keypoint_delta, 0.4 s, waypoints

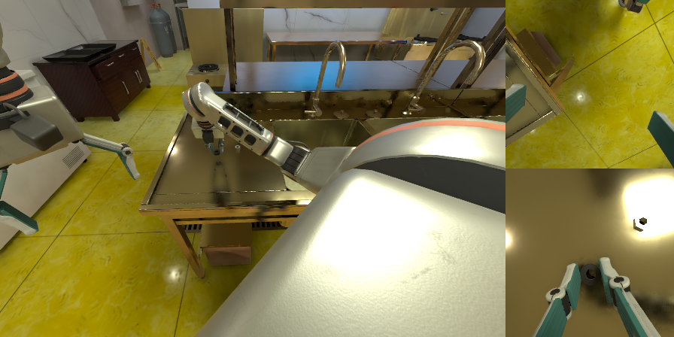R -149 463 608, -2 92 39, 100 1 3, 26. L -289 269 206, 0 100 0, -68 0 -73, 144. Camera 514, 0 69 73, 100 0 0

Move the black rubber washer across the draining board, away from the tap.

R484518441490500488477500503 L500500500500500500500500500
